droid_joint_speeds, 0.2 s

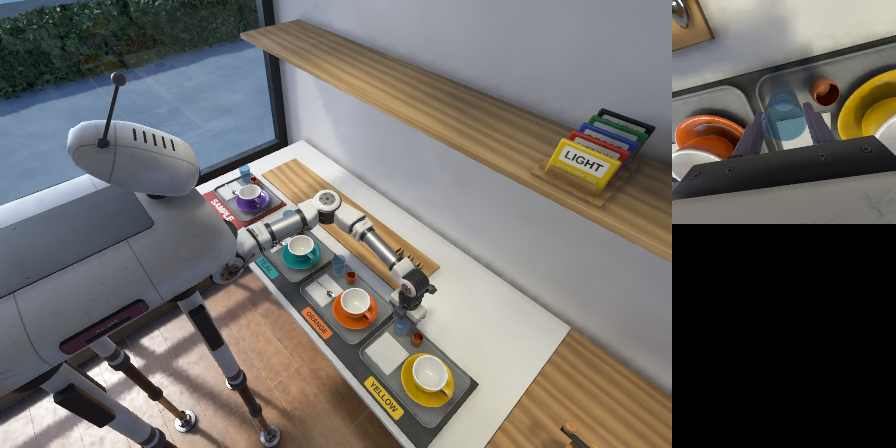R joints 2 95 100 90 85 80 89, 625 -402 81, 0 0 -100, 0 -100 0, 52. Torso joints 634. Base. Camera 87 -672 1123, 46 52 -72, 76 -65 1

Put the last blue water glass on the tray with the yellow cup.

[0.00, 0.00, 0.00, 0.00, 0.00, -0.01, 0.00, 0.40, 0.000, 0.000, 0.000, 0.00]
